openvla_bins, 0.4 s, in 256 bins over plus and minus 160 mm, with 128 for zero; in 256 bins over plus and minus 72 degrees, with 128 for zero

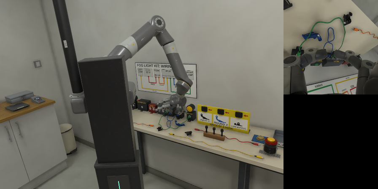R 228 127 1448, -14 70 70, -97 -23 5, 15, tips 0 -21 158, 30 125 157, 0 18 160, -30 125 157. Base. Camera 733, -10 -94 -31

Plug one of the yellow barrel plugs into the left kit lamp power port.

126 171 91 137 69 101 25 128 128 128 128 128 128 128 128 128 128 128 128 128 128 128
